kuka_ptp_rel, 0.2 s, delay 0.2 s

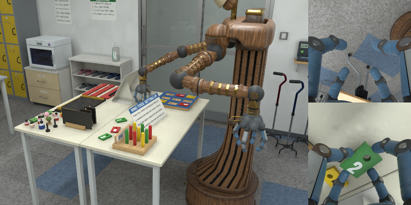R joints 17 72 -102 72 76 -73 49, 740 -8 805, 0 0 -100, 98 17 0, 51, tips 0 -32 179, 48 0 178, 0 39 178, -49 0 179. L joints 71 80 92 106 -79 -91 -10, -225 738 995, 0 0 -100, 97 -23 0, 80, tips 0 49 179, 49 0 179, 0 -50 179, -50 0 179. Torso joints 386. Base. Camera -315 2165 1755, 37 -85 -37, -92 -40 1

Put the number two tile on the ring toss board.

R: PTP_REL {A1 7.41, A2 -0.09, A3 -0.55, A4 6.54, A5 -1.55, A6 -1.00, A7 13.73}
R: GRIP(36.1)
L: PTP_REL {A1 -0.02, A2 -0.07, A3 0.06, A4 -0.11, A5 0.05, A6 0.07, A7 0.12}
L: GRIP(79.5)
